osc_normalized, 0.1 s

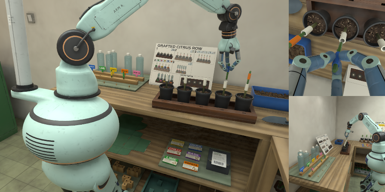R 434 -520 232, 18 -16 -97, 35 93 -9, 8, tips 0 -11 146, 11 6 146, -10 6 146. Base. Camera -594 -481 474, 86 33 -39, 36 -93 2

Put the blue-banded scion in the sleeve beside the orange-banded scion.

[-0.001, 0.002, -0.016, 0.000, 0.000, 0.000, 1.00, 0.000, 0.000, 0.000, 0.000, 0.000, 0.000, 0.000, 0.000, 0.000, 0.000, 0.000, 0.000]
